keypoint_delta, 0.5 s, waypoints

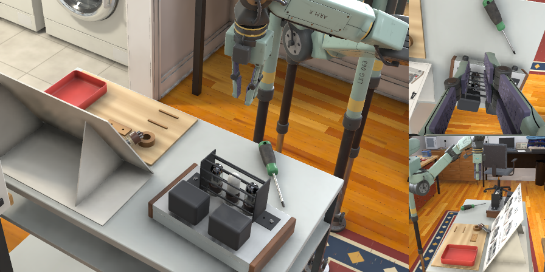R 120 789 1071, 1 100 2, 91 0 -42, 21. Base. Camera 1037, 3 65 76, 100 -4 0

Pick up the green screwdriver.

R525518508465499466512500558 B500500500
